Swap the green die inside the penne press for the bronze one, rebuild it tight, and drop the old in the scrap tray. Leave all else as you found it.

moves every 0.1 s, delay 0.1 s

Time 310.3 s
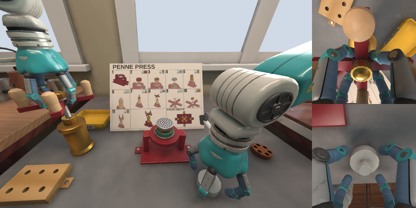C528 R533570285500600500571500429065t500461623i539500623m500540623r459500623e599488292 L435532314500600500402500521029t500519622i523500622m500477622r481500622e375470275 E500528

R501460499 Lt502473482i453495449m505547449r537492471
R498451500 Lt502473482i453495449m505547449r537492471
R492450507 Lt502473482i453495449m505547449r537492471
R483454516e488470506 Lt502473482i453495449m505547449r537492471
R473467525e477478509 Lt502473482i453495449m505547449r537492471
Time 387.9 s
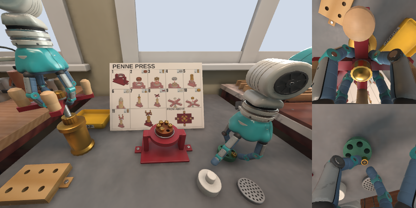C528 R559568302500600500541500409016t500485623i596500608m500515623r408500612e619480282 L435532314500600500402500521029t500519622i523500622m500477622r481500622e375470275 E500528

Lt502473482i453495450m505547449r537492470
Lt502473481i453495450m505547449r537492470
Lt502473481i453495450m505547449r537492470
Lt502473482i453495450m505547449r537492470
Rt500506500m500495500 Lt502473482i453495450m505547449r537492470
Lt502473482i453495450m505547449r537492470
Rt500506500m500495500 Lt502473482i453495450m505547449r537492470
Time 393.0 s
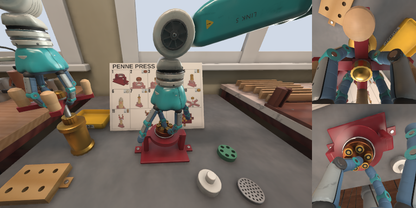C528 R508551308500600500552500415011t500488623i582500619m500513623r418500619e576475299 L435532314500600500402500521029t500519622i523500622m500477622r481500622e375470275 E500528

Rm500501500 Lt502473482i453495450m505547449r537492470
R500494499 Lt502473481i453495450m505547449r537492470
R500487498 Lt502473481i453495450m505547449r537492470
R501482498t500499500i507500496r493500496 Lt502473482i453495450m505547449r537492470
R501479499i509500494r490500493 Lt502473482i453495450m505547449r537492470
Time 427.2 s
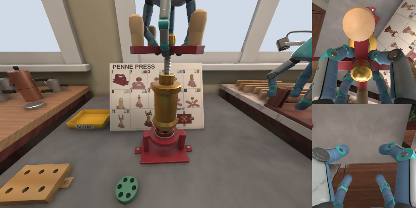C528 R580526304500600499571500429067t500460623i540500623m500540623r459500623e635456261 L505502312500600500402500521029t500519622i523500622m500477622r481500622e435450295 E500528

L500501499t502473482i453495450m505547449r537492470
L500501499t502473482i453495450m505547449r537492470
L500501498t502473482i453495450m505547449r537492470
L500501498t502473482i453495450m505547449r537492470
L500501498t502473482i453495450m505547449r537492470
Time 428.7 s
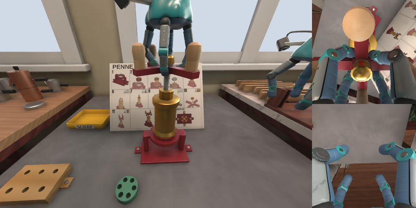C528 R580526304500600499571500429067t500460623i540500623m500540623r459500623e635456261 L505511312500600500402500521029t500519622i523500622m500477622r481500622e435455296 E500528

L500495498
hold
hold
hold
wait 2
L500496497500522500500
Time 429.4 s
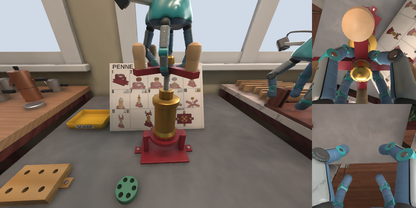C528 R580526304500600499571500429067t500460623i540500623m500540623r459500623e635456261 L505511313500600500402500521028t500518621i523500622m500477622r481500621e435455296 E500528

L501497497501545500500
L501497497501553500500
L501497497500553500500
L501497496500553500500
L501497496500554500500
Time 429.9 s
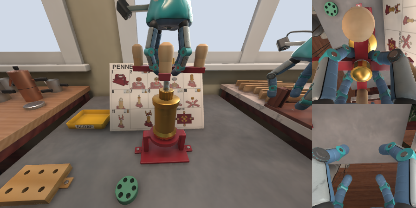C528 R580526304500600499571500429067t500460623i540500623m500540623r459500623e635456261 L506511313500600500440501580028t500518621i523500622m500477622r481500621e435457297 E500528

L501497496500554500500
L500497495501553500500
L500497495501553500500t500467472r543500456
L500497495500553500500
L500497495500554500500
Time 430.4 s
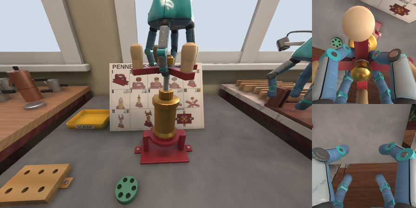C528 R580526304500600499571500429067t500460623i540500623m500540623r459500623e635456261 L506511312500600500536500593028t500518621i523500622m500477622r481500621e436460297 E500528

L499497495500554500500
L499497495500554500500
L499497496500554500500
L499497496500553500500
L499497496500550500500
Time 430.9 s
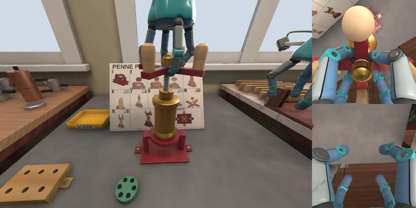C528 R580526304500600499571500429067t500460623i540500623m500540623r459500623e635456261 L506511311500600500600500509028t500518621i523500622m500477622r481500621e436462297 E500528

L499496496499531500500
L499494497499511500500
L500493497
L500492497
L500490497
hold
L500489497
hold
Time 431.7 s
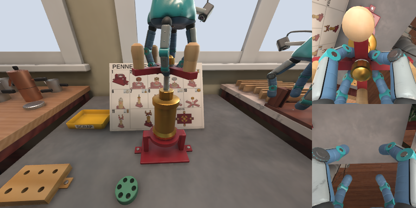C528 R580526304500600499571500429067t500460623i540500623m500540623r459500623e635456261 L506511311499600500596500472028t500518621i523500622m500477622r481500621e436462297 E500528

hold
L500495498
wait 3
L500496499
hold
hold
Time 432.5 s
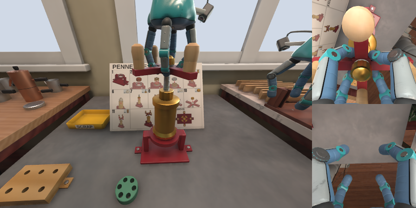C528 R580526304500600499571500429067t500460623i540500623m500540623r459500623e635456261 L506511311500600500596500472028t500518621i523500622m500477622r481500621e436462298 E500528

hold
L500498498t500474482i460500471m500540471r535500472
Lt500492496i486500494m500514494r513500494
L500498499500500500500t500501500i500500501m500500501r499500500
Lt500502500i501500500m500499500r498500500
Lt500502500i502500500m500498500r498500500
Lt500503500i503500499m500497499r496500500
Lt500511500i509500499m500491499r488500500
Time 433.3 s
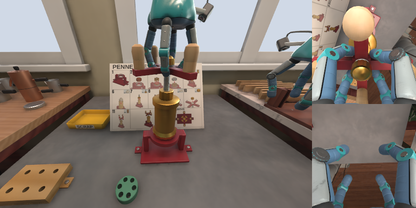C528 R580526304500600499571500429067t500460623i540500623m500540623r459500623e635456261 L506511311500600500596500472035t500522622i526500624m500473624r478500622e436462298 E500528

Lt500512501i510500500m500491500r487500501
Lt500508501i505500500m500495500r491500501
hold
L500496499r499500500
L500482498t500501500
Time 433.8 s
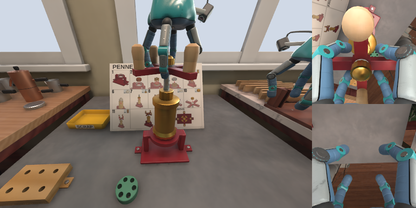C528 R580526304500600499571500429067t500460623i540500623m500540623r459500623e635456261 L506511311500600500596500472054t500533623i535500623m500465623r466500623e436462298 E500528

L499467497
L499459498
L498460495
L492473481
L487487468
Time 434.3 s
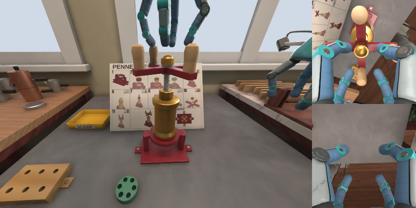C528 R580526304500600499571500429067t500460623i540500623m500540623r459500623e635456261 L506497311500600500596500472055t500534623i535500623m500465623r466500623e436454296 E500528

L486495467
L489498473
L494499485
hold
hold
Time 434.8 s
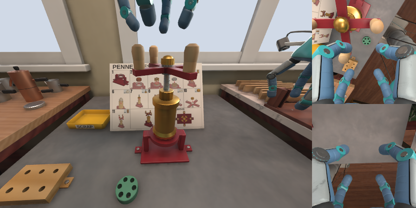C528 R580526304500600499571500429067t500460623i540500623m500540623r459500623e635456261 L500492297500600500596500472055t500534623i535500623m500465623r466500623e429451296 E500528

hold
L500499499
hold
L500500499
hold
hold
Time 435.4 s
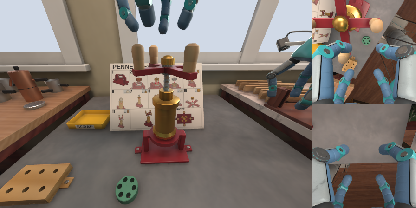C528 R580526304500600499571500429067t500460623i540500623m500540623r459500623e635456261 L500492296500600500596500472055t500534623i535500623m500465623r466500623e429452296 E500528

hold
Lt500496501i498500501m500501501r501500501
Lt500483503i494500504m500506504r506500504
Lt500465499i490500506m500510506r510500506
Lt500453490i487500506m500514506r513500506
Lt500460485i488500504r512500504
Lt500476488r508500501
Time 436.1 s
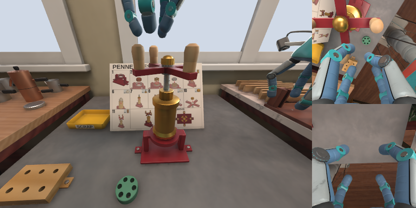C528 R580526304500600499571500429067t500460623i540500623m500540623r459500623e635456261 L500492296500600500596500472026t500510625i530500628m500470628r470500628e429452296 E500528

Li496500500r504500500
Li495500498m500504499r505500499
Lt500503502i489500491m500512492r512500491
Lt500511506i495500478m500509477r506500478
Lt500514507i500500466m500506465r500500466
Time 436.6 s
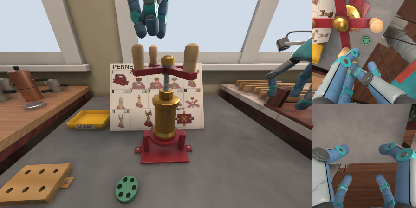C528 R580526304500600499571500429067t500460623i540500623m500540623r459500623e635456261 L500492296500600500596500472000t500481614i518500630m500477631r481500630e429452296 E500528

Lt500514507i509500470m500501466r490500470
Lt500516508m500504474
Lm500498491
Lm500498497r497500497
Li502500499m500499498
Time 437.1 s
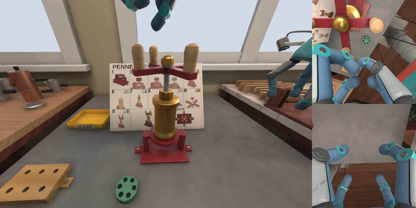C528 R580526304500600499571500429067t500460623i540500623m500540623r459500623e635456261 L500492296500600500596500472004t500499622i518500592m500481593r482500592e429452296 E500528

L501504500500502500500
L503513500500505500500
L504519500500506500500
L502520499500507500500
L494514501500507500500
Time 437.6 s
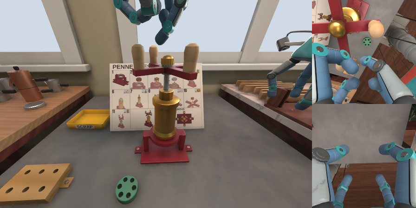C528 R580526304500600499571500429067t500460623i540500623m500540623r459500623e635456261 L500496297499600500595500468006t500500623i520500591m500481591r481500591e430455297 E500528

L483506505500507500500
L475500516500507499500
L471498530500506499500
L479498542500506500500
L493499549500507501500t500499500
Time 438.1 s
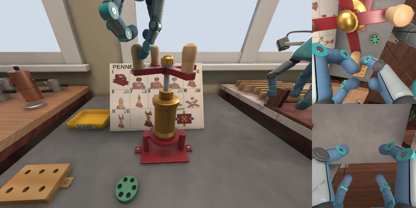C528 R580526304500600499571500429067t500460623i540500623m500540623r459500623e635456261 L491502304500600500589500455007t500501623i520500591m500481591r481500591e420459297 E500528

L511499547501507501500
L527499542501507500500t500498500
L540499529501507500500
L548499515501507500500
L550499499501506500500
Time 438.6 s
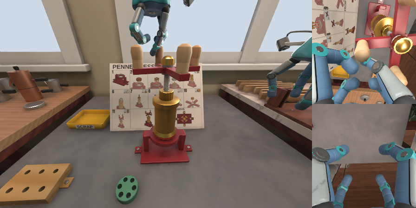C528 R580526304500600499571500429067t500460623i540500623m500540623r459500623e635456261 L499502328500600499582500443005t500499623i520500591m500481591r481500591e435459297 E500528

L548499482501506500500t500501500
L538498467501507499500t500501500
L526498456500507499500
L509499450500506500500t500501500
L493499449500506500500
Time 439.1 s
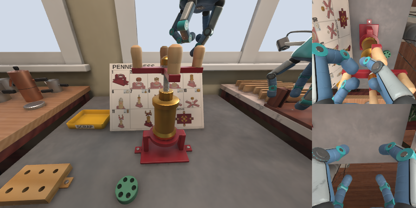C528 R580526304500600499571500429067t500460623i540500623m500540623r459500623e635456261 L522502316500600500574500433005t500499623i520500591m500481591r481500591e454458294 E500528

L476499455500507500500
L462499464499507500500
L453499479499507500500
L450499495499507500500
L452499512499506500500
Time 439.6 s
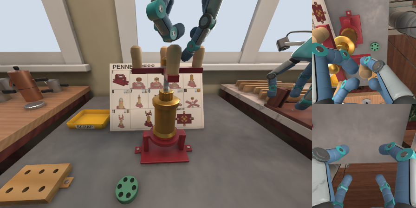C528 R580526304500600499571500429067t500460623i540500623m500540623r459500623e635456261 L508502296500600501565500424006t500500623i520500591m500481591r481500591e437459297 E500528

L458499528500506500500
L471499540500507501500
L486499548500507501500
L504499549500507500500
L520499546501507500500
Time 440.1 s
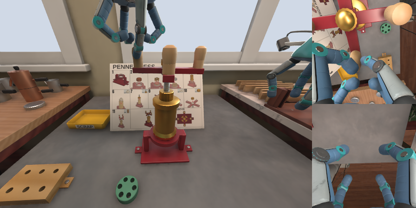C528 R580526304500600499571500429067t500460623i540500623m500540623r459500623e635456261 L489502312500600500555500417007t500501623i520500591m500481591r481500591e420461297 E500528

L534498536501507500500t500499500
L545498523501507500500
L549499507501507500500
L550499491501506500500
L543499474501506500500
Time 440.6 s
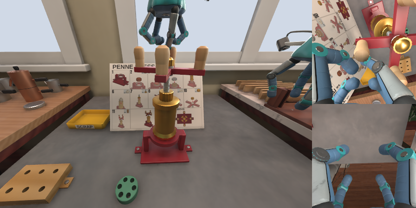C528 R580526304500600499571500429067t500460623i540500623m500540623r459500623e635456261 L507502329500600499543499410006t500500623i520500591m500481591r481500591e444460296 E500528

L533499461501507500500
L517499453500507500500
L502499448500506500500
L484499451500506499500
L469498458499507499500
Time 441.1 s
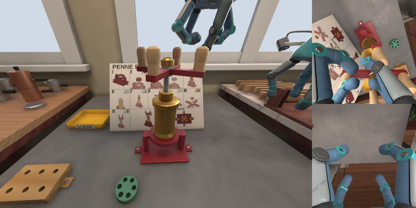C528 R580526304500600499571500429067t500460623i540500623m500540623r459500623e635456261 L522503311499600500533500405005t500499623i520500591m500481591r481500591e452459295 E500528

L457499472499507500500t500501500
L451499487500507501500e452498504
L450499504500507501500e451496501
L454498520499506500500e453498498
L465499534499506500500e468504498
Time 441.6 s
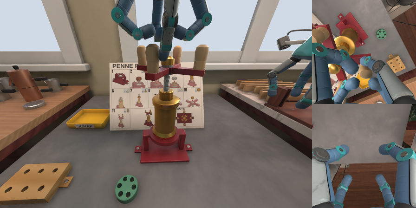C528 R580525304500600499571500429067t500460623i540500623m500540623r459500623e635456261 L499502297500600501519501402006t500500623i520500591m500481591r481500591e428459297 E500528

L478500545500507501500e485506499
L495499549500507501500e505502501
L511499549500507500500
L527499541501507500500t500499500
L540499530501507500500
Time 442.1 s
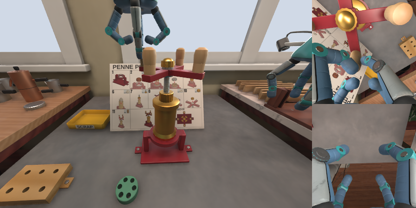C528 R580526304500600499571500429067t500460623i540500623m500540623r459500623e635456261 L491503320500600499506499400007t500501624i520500591m500481591r481500591e424461297 E500528

L548498515501507500500t500498499
L551498499501506500500
L546499481501506500500
L537499466501507500500
L523498463501507499500
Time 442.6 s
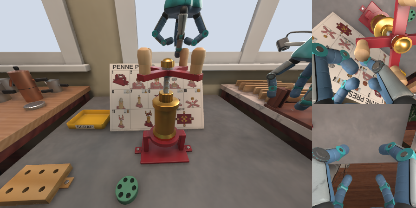C528 R580526304500600499571500429067t500460623i540500623m500540623r459500623e635456261 L515503325499600499494499400005t500499623i520500591m500481591r481500591e451460295 E500528

L510498468500506499500
L501499480500505500500t500501500
L499499491t500501501
hold
L500499499t500502501
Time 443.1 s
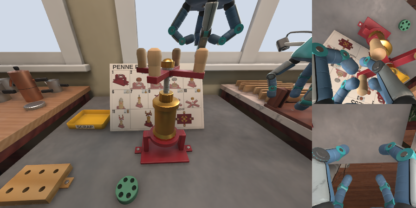C528 R580526304500600499571500429067t500460623i540500623m500540623r459500623e635456261 L522503312500600501483500401005t500499622i520500591m500481591r481500591e453459294 E500528

hold
L500499498
L500499495
L500499493t500502501
L500499493
L499499493
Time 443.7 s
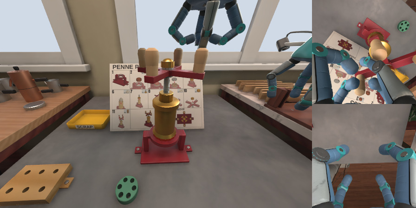C528 R580526304500600499571500429067t500460623i540500623m500540623r459500623e635456261 L521503311500600500484500401005t500499623i520500591m500481591r481500591e452459295 E500528

L499499493
L499499493t500503502
L499499492
L499499492
L498499492t500504502
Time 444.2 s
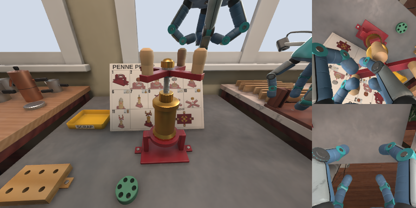C528 R580526304500600499571500429067t500460623i540500623m500540623r459500623e635456261 L521503308500600500484500401004t500498622i520500591m500481591r481500591e451459295 E500528

L498499492t500505502
L498499492
L498500492t500506503
L497500493t500507504
L497500493t500508504
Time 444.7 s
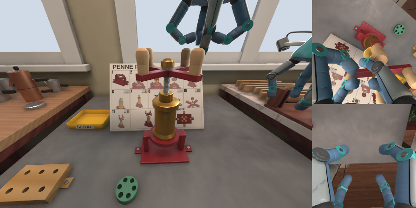C528 R580526304500600499571500429067t500460623i540500623m500540623r459500623e635456261 L520503305500600500484500401003t500497622i520500591m500481591r481500591e449459295 E500528

L496499493
L496499492t500507503
L495500491t500508504
L493500491t500510505
L492500491t500511505
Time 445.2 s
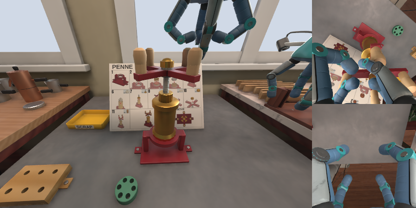C528 R580526304500600499571500429067t500460623i540500623m500540623r459500623e634456261 L519503303500600501484501401001t500495621i520500591m500481591r481500591e448459295 E500528

L499499499500500500500t500514507
Lt500516508
Lt500514507
L499502498t500513506
Lt500513505
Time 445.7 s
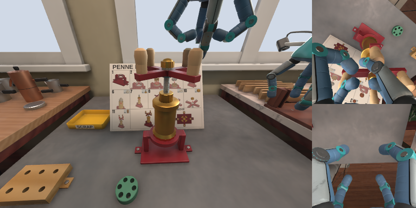C528 R580526304500600499571500429067t500460623i540500623m500540623r459500623e635456261 L519502303501600501484501401004t500498622i520500591m500481591r481500591e448459295 E500528

L498502497t500513505
L498503497
L497504495
L495504493
L494505492
L494505492
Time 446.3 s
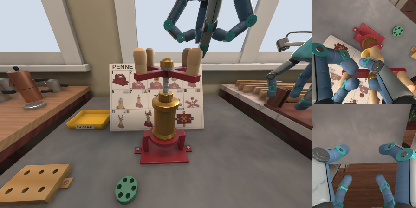C528 R580526304500600499571500429067t500460623i540500623m500540623r459500623e634456261 L519502303501600501484501401003t500497621i520500591m500481591r481500591e447459295 E500528

L492505492
L491505491t500519509
L499498499500500500500t500521510
Lt500522510
Lt500521508
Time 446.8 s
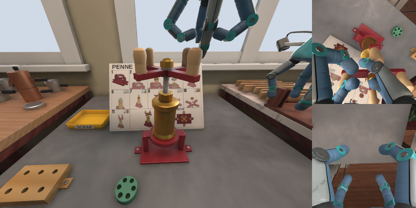C528 R580526304500600499571500429067t500460623i540500623m500540623r459500623e635456261 L519502303501600500485501401006t500500623i520500591m500481591r481500591e447459295 E500528

hold
hold
hold
L498494500t500516506
L498486505
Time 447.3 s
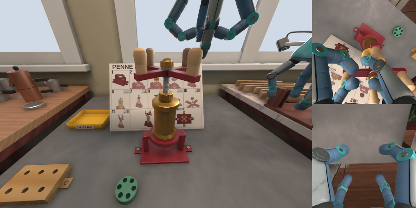C528 R580526304500600499571500429067t500460623i540500623m500540623r459500623e635456261 L519501303502600501485501401008t500502624i520500591m500481591r481500591e447459295 E500528

L490475504t500511504
L479468501t500504502
L463476500t500496499e464480501
L451491499t500487495e450487502
L446498498
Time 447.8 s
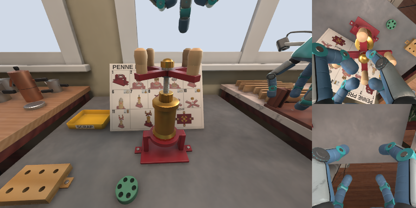C528 R580526304500600499571500429067t500460623i540500623m500540623r459500623e635456261 L507490305501600501484501401018t500512628i520500591m500481591r481500591e440451295 E500528

L445499498t500491496
L446499498t500495498
L446499498500497500500
L446498499500482500500
L446498499499465501500
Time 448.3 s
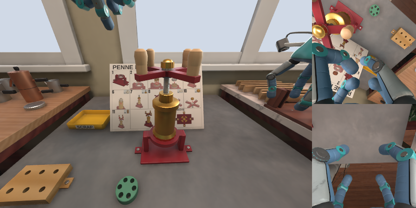C528 R580526304500600499571500429067t500460623i540500623m500540623r459500623e635456261 L477491304502600501490502401006t500500623i520500591m500481591r481500591e410453293 E500528

L446498498499456501500
L446500498500452500500e453493470
L447504496500452500500
L450510493500452500500
L464524487500451500500
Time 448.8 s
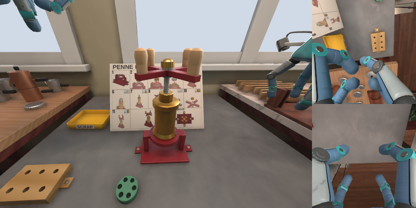C528 R580526304500600499571500429067t500460623i540500623m500540623r459500623e635456261 L450492303501600502562501421006t500500623i520500591m500481591r481500591e383451278 E500528

L480537482499451501500
L498543480499452501500
L513545479500452500500
L520545479500451500500
L521544479500451500500
